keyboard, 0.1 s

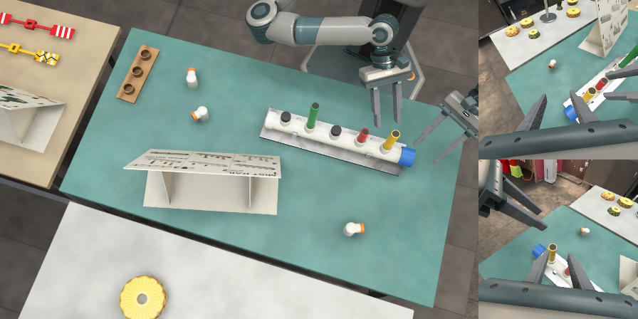R 372 1270 550, 17 74 -65, -97 0 -25, 47. L 471 1265 455, -47 78 -40, -64 0 76, 59. Base. Camera 1476, -4 94 33, 100 4 0

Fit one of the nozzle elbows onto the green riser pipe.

R> a20 r2 w13 z3
